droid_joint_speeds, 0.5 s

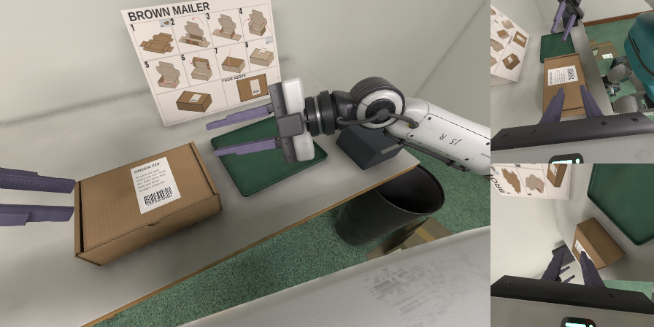R joints 39 61 -41 131 -91 39 106, 426 -49 954, 35 86 -38, -61 -10 -79, 40. L joints 60 86 -50 125 -54 67 -47, 360 202 957, 11 -70 -71, -99 -15 0, 40. Torso joints 271. Base. Head -16 52. Camera 142 -21 1233, 59 -17 -79, -27 -96 0

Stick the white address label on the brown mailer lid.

[0.00, 0.00, 0.00, 0.00, 0.00, 0.00, 0.00, 0.69, -0.01, 0.20, 0.03, -0.08, 0.21, 0.12, -0.23, 0.69, 0.000, 0.000, 0.000, 0.000, 0.00, 0.00]
